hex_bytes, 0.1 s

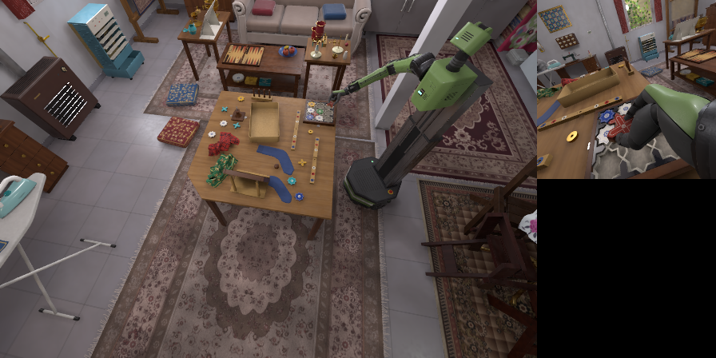R 493 1351 1486, -47 65 -60, -79 0 62, 15, tips 16 24 124, 15 64 125, 7 45 64, -10 43 56. Base. Camera 1482, -2 87 49, 100 3 0

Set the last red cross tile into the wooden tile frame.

8087FE802800800800FF78008008008008008008008008008008008007F78007F1
